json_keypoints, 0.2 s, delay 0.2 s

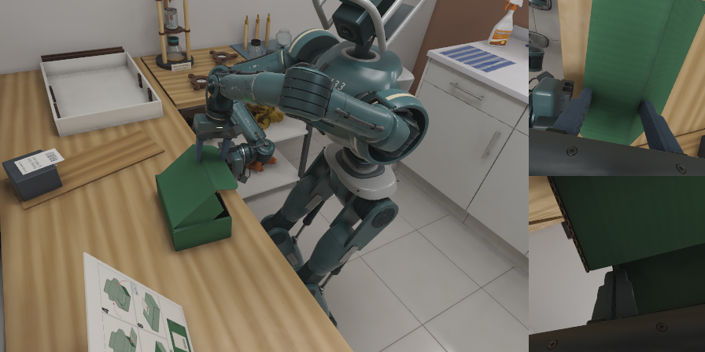R 457 -66 929, 100 3 -1, -3 100 5, 2. L 437 5 998, 18 0 -98, 98 6 18, 61. Base. Camera 602 814 1614, -29 -71 -64, -94 32 7
{"right": {"points": [337.4, -70.3, 930.1, 457.7, -77.2, 927.9, 457.0, -55.5, 929.1]}, "left": {"points": [415.1, 5.3, 1116.5, 476.1, 7.5, 1005.6, 397.0, 3.0, 991.2]}, "base": [0.0, 0.0, 0.000]}

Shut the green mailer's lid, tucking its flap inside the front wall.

{"right": {"points": [338.6, -70.6, 929.7, 458.9, -76.8, 928.1, 458.3, -56.7, 929.3]}, "left": {"points": [425.2, 6.7, 1122.5, 471.4, 7.3, 1004.7, 391.4, 3.4, 1000.6]}, "base": [0.1, 0.0, 0.000]}
